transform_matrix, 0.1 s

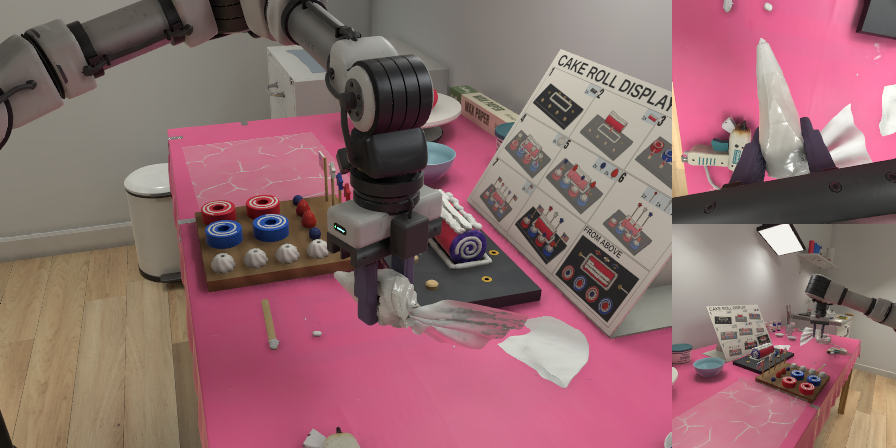R 658 -258 887, 0 0 -100, 93 36 0, 34. Base. Camera 455 -801 1280, 24 86 -46, 96 -28 -1
matrix: -0.359 0.933 -0.001 0.658 0.933 0.359 -0.003 -0.258 -0.002 -0.002 -1.000 0.887; gripper: 0.034
base: 0.000 0.000 0.000

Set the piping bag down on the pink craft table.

matrix: -0.358 0.934 0.000 0.655 0.934 0.358 -0.003 -0.247 -0.003 -0.001 -1.000 0.867; gripper: 0.033
base: 0.000 0.000 -0.001
